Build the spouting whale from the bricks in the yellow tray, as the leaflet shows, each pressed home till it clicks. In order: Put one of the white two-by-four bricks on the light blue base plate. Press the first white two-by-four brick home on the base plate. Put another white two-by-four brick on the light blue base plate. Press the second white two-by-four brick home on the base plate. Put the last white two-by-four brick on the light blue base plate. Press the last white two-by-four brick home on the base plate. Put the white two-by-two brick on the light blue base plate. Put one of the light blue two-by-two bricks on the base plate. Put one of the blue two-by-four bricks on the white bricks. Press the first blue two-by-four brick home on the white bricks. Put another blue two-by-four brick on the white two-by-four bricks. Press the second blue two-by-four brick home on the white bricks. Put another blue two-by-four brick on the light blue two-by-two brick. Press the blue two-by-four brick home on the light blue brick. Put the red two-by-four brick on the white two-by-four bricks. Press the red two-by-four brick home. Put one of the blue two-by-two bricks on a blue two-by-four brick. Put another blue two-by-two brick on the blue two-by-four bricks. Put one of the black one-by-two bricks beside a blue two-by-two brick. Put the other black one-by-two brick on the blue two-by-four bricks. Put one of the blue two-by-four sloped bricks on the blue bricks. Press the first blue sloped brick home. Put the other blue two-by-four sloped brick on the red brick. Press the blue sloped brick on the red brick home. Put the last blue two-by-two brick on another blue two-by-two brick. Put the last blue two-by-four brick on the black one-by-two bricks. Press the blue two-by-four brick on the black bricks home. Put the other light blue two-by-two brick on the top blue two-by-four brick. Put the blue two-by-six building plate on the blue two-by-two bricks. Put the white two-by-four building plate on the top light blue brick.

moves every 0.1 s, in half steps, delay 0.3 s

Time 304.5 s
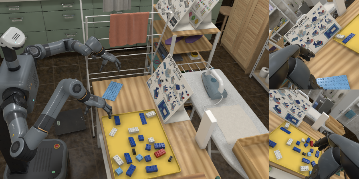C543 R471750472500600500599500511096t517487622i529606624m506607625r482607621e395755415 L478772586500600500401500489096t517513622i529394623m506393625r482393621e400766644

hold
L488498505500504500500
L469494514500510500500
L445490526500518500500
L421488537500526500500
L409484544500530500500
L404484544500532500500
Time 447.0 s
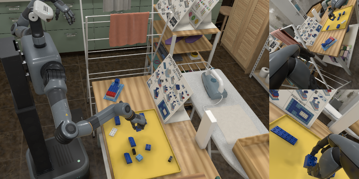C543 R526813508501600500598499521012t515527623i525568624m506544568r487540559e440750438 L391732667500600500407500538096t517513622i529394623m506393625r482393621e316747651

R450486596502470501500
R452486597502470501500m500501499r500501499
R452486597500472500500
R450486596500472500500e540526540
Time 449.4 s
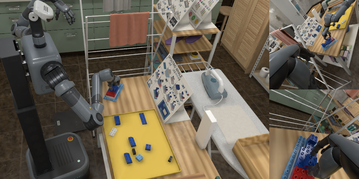C543 R484813589500600500550500587013t516527623i525568624m506545564r486542556e463775478 L391732667500600500407500538096t517513622i529394623m506393625r482393621e316747651

R500510500
R501512498
R501514498
R501514498497500501500
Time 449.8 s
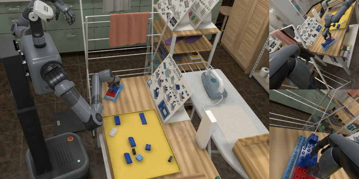C543 R484814589501600501550499586013t516527623i525568624m506545564r486542556e463775478 L391732667500600500407500538096t517513622i529394623m506393625r482393621e316747651

hold
hold
R501512498
Rt505522493i498478492
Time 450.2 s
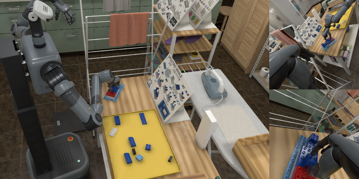C543 R484815589501600500550499587013t516527623i525568624m506545564r486542556e463776478 L391732667500600500407500538096t517513622i529394623m506393625r482393621e316747651

R501514498t506528490i498472489
R501516498t506529489i498471488
R501520498r500501500
R501524498
R501524498
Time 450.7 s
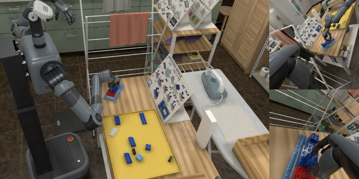C543 R484815589501600500550499587012t516527623i525567624m506545564r486542556e463776478 L391732667500600500407500538096t517513622i529394623m506393625r482393621e316747651

Rt504529490i498472489
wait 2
R501512498t503522493i498479492e504496497
R501502498t501508498i499492498
R500500500t500499500i500501500
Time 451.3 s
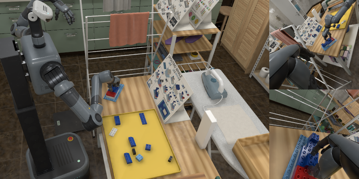C543 R484816589501600501550499586012t515527623i525567624m506545564r486543556e462776478 L391732667500600500407500538096t517513622i529394623m506393625r482393621e316747651

R501496498
R499476497t500499500
R503458490500498500500i500501500
R516460454500494500500t500495500i500503500m500500502r500499502
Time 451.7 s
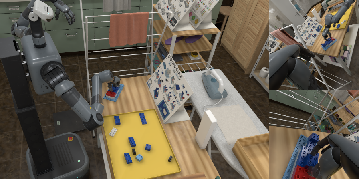C543 R484815589500600500550500586015t515525623i526569624m506545564r486543556e464775478 L392733667500600500407500538096t517513622i529394623m506393625r482393621e316747651

R530474417500488500500t501495500m500499505r500499505
R535490397500484500500t501496501m500498507r500499505
R535500393500484500500t501498501m500499507r500499505
R534504396499484502500m500500506r500499505
